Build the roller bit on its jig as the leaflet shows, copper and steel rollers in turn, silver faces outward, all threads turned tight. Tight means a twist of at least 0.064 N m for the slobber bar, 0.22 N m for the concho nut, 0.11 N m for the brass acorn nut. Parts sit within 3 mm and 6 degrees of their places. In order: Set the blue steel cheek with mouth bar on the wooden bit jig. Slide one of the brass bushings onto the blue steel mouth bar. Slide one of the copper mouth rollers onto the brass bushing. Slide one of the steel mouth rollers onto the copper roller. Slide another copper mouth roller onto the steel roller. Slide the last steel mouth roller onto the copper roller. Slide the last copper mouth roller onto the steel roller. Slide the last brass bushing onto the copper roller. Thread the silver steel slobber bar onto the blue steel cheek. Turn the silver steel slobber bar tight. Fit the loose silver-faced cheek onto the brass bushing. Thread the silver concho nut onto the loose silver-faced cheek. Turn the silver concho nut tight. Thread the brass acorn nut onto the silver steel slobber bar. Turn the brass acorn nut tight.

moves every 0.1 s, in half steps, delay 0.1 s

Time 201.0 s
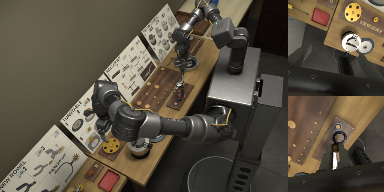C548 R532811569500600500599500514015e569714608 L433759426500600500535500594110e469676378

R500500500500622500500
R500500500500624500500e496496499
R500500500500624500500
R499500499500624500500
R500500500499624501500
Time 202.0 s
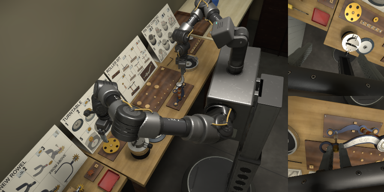C548 R532811569500600500481500402015e569713608 L433759426500600500535500594110e469676377

hold
hold
hold
R500498500500454500510
R500498500500408500509
R500498500500378500500e499498499
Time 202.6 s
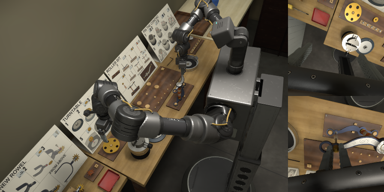C548 R532811569500600500499500400015e569714608 L432759426500600500535500594110e469676377

R500500500500378500500
R501500499500376500500
R500500500500378500500e501498501
R500500500501378501500
R500500500501378501500e500496500
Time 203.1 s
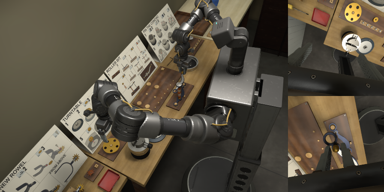C548 R532811569500600500585500448024e569714608 L432759426500600500535500594110e469676377

R501500499500376500500
R500500500500376500500e500496500
R500500500500376500500
R500500500500378500500
R500500500500378500500e500498500
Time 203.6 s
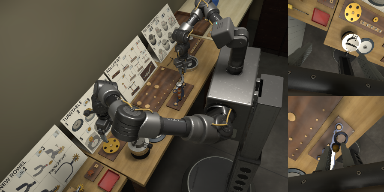C548 R532811569500600500587500549024e569713608 L432759426500600500535500594110e469676378

R500500500500378500500
R500498500501376501500
R501498499500376500500e501498501
R501500499500376500500
R500500500500376500500e500496500
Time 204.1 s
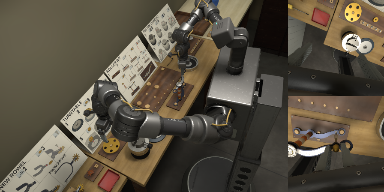C548 R532811569500600500503500600024e569713608 L432759426500600500535500594110e469676378

R500500500500376500500
R500500500500376500500e501496501
R499500499500376500500
R500500500500376500500e501496501
R500500500500378500500
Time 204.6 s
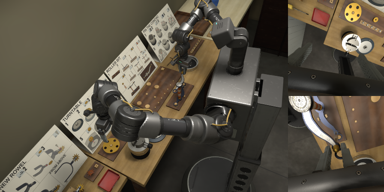C548 R532811569500600500415500552024e568713608 L432759426500600500535500594110e469676378

R500500500500392500476e501498501
R500498500500470500500
R500500500500556500500e501498501
R500500500500610500500
R500500500500622500500e501500501
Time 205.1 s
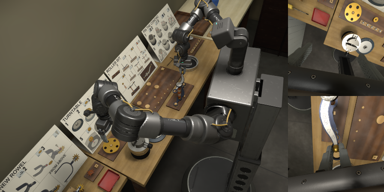C548 R532811569500600500404500527015e568712608 L433759426500600500535500594110e469676378

R500500500500626500500
R501500499500626500500e501500501
R501500499500624500500
R500500500500622500500e501500501
R500500500499622501500
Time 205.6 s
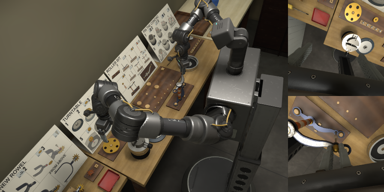C548 R532811569500600500476500597015e568713608 L432759426500600500535500594110e469676378

R500500500500624500500e497496500
R500500500500622500500
R500500500499624499500
R500500500500624500500e500500500
R500500500500624500500
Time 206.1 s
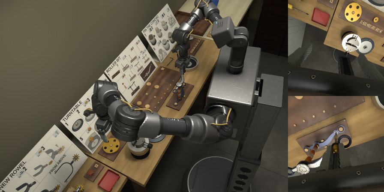C548 R532811569500600500572500570015e568713608 L432759426500600500535500594110e469676378

R500500500500622500500
R500500500500624500500e500500500
R500500500500624500500
R500500500500624500500
R500500500499624501500e503500500
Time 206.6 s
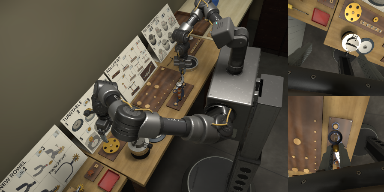C548 R532811569500600500596500473015e568713608 L433759426500600500535500594110e469676377

R500500500499624501500
R500500500500624500500
R500500500500624500500
R500500500499624499500e499498499
R500500500500616500500
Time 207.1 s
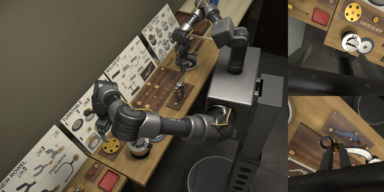C548 R532811569500600500525500403015e569714608 L432759426500600500535500594110e469676377

R500500500500578500500
hold
hold
hold
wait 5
R500500500500454500510
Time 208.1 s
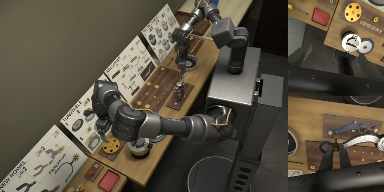C548 R532811569500600500481500402015e568714608 L433759426500600500535500594110e469676377

R500500500500408500509
R500500500500380500500e500496500
R500500500500376500500
R501500499500376500500
R501500499500376500500e500500500
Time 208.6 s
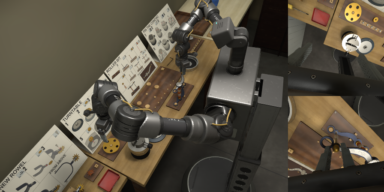C548 R532811569500600500548500412024e568713608 L432759426500600500535500594110e469676377

R500500500500378500500
R500500500500376500500
R500500500500376500500e500496500
R500500500500376500500
R500500500501376501500
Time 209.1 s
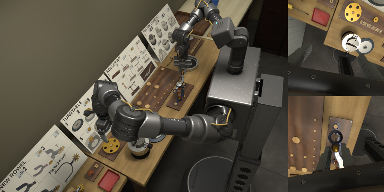C548 R532811569500600500600500497024e569714608 L433759426500600500535500594110e469676377

R501500499501378501500e501500501
R500500500500376500500
R500500500500376500500e500496500
R500500500500376500500
R500500500500390500476
